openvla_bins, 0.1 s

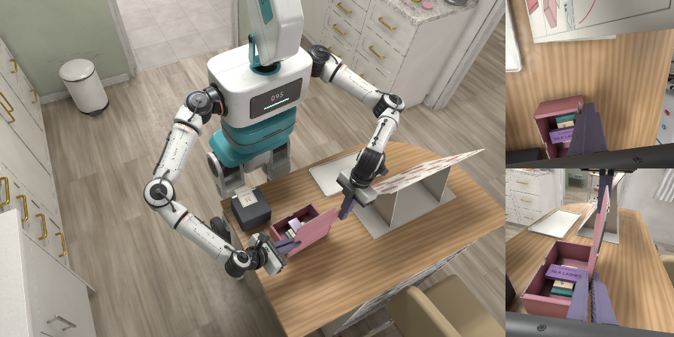R 144 248 1151, 72 -9 69, 55 67 -49, 6. L 312 162 1186, -13 73 67, 52 63 -58, 0. Base. Camera 1183, 1 -59 -81

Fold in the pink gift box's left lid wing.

128 128 128 128 128 128 0 121 123 132 128 128 128 0 128 128 128
